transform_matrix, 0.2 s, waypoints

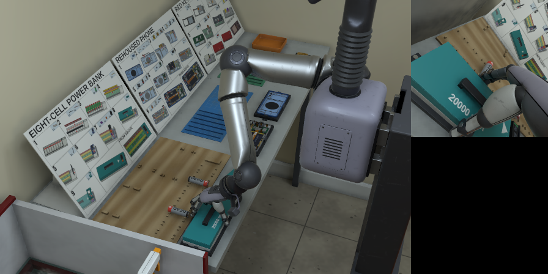R 333 110 32, 0 1 -100, 100 -1 0, 81, tips 12 -10 103, 20 89 104, 5 89 105, -8 34 55. Base. Camera -64 1010 1065, 33 -72 -61, -92 -40 -1
matrix: 0.006 1.000 -0.001 0.333 1.000 -0.006 0.014 0.110 0.014 -0.001 -1.000 0.032; gripper: 0.081; thumb: 0.012 -0.010 0.103; index: 0.020 0.089 0.104; middle: 0.005 0.089 0.105; ring: -0.008 0.034 0.055
base: 0.000 0.000 0.000

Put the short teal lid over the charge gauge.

matrix: 0.006 1.000 -0.001 0.333 1.000 -0.006 0.014 0.110 0.014 -0.001 -1.000 0.039; index: 0.020 0.088 0.104
